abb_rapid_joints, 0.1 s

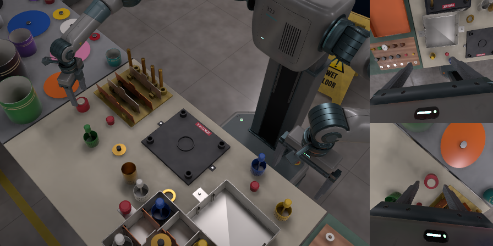R joints 84 49 -100 57 -85 75 -112, 703 -531 886, 0 0 -100, -86 -51 0, 80. L joints 124 58 -107 104 -70 98 -135, 551 374 1200, 0 0 -100, 0 -100 0, 128. Torso joints 755. Base. Camera 1089 481 2111, -40 -40 -82, -71 70 1
T_ROB_R: MoveAbsJ [83.6,49.3,-100.1,57.4,-85.4,75.0,-112.5], vmax, fine, tool0;
T_ROB_R: g_MoveTo 79.5;
T_ROB_L: MoveAbsJ [123.8,57.7,-106.8,103.5,-70.1,97.7,-135.4], vmax, fine, tool0;
T_ROB_L: g_MoveTo 128.0;
Set_torso [755.0];
Set_base [0.0,0.0,0.0];

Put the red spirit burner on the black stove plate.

T_ROB_R: MoveAbsJ [81.1,48.2,-100.0,55.3,-85.3,72.9,-113.1], vmax, fine, tool0;
